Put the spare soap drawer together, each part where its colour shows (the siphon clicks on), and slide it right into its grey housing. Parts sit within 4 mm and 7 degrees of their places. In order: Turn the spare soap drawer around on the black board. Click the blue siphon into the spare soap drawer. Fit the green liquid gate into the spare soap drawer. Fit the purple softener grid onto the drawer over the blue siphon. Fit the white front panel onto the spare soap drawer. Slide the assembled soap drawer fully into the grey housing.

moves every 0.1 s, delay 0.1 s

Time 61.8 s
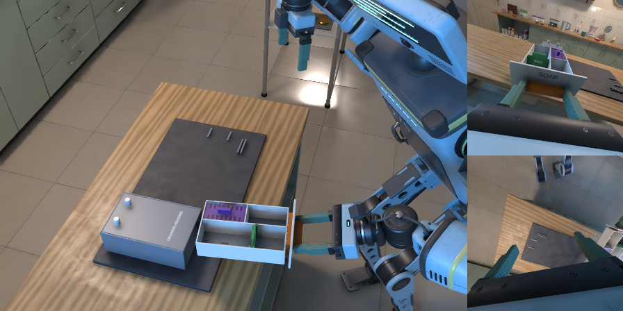C544 R534660504501600500531499405110e537635575 L532715411406530514514499599069e639682351

L500530501e494512501
L501516500500500501500
hold
hold
hold
hold
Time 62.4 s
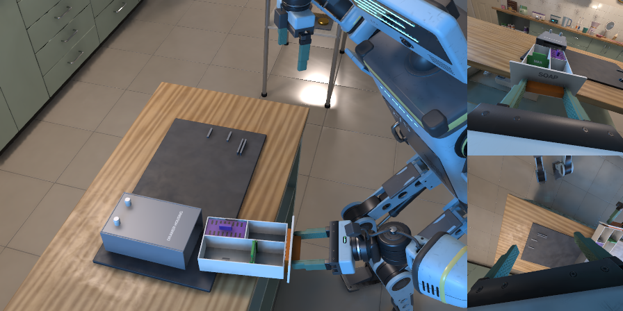C544 R533660504501600500531499405110e537635575 L532727411406530514515499599069e637688352

hold
L499498500500500502500
hold
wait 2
L496502501500500503500
L491504503500500504500
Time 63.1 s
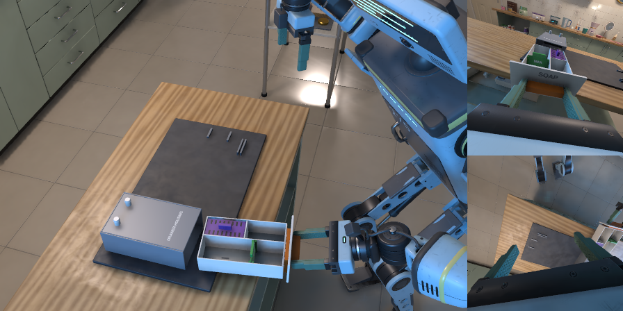C544 R533660504501600500531499405110e537635575 L532726411405529514515499599069e637688352

L488504504500500503500
L488501504
L492499505
L495499505
L492500500500502501500
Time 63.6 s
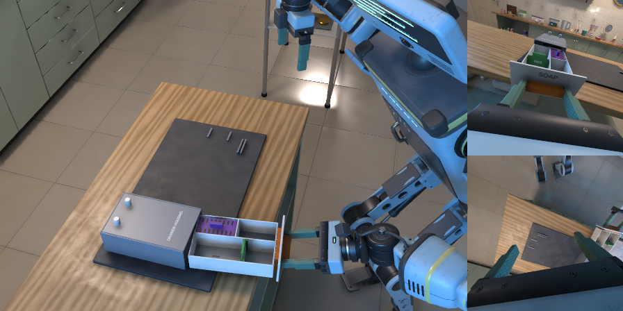C544 R533660504501600500531499405110e537635575 L526728413405527514515500599069e631690353

L486501496500505501500
L482501494500506501500
L481501494500506501500
L480501495500505501500
L481500497500504501500
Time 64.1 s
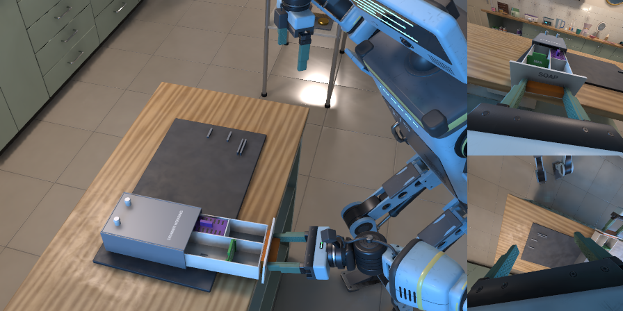C544 R533660504501600500531499405110e537635575 L519729411406526522523500597069e628690353

L489500498
hold
L500500500
L500499500499499500500
hold
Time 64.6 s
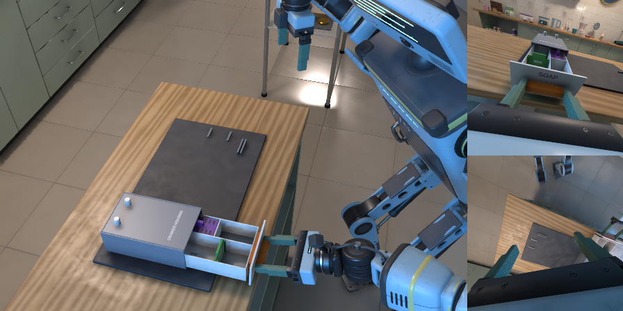C544 R534660504501600500531499405110e537635575 L513729410407525526527500596069e625691354

hold
hold
hold
L500500499
L500501499
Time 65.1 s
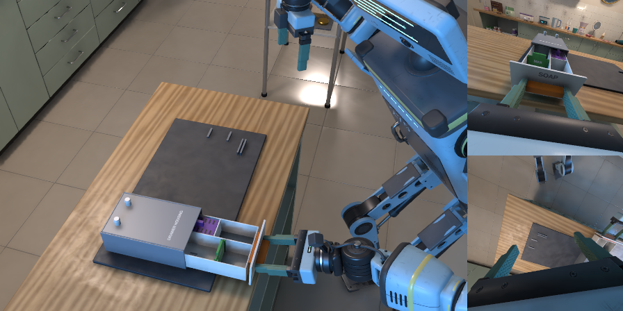C544 R533660504501600500531499405110e537635575 L513729410407526525526500596069e624690354

hold
hold
hold
L487499503
L474499507
L467499510499499500500
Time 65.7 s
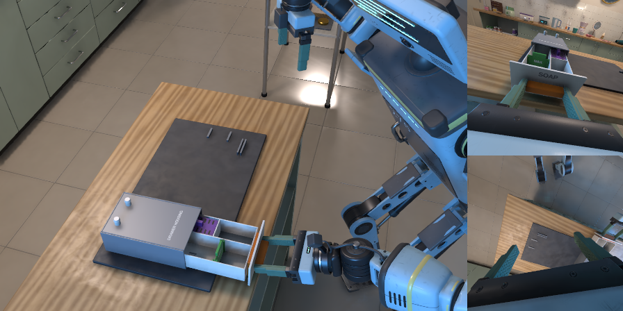C544 R534660504501600500531499405110e537635575 L513729410407526525526500596069e622691355

L464500511
L463500511500499500500
L464500511
L464499510499499500500
L466499510
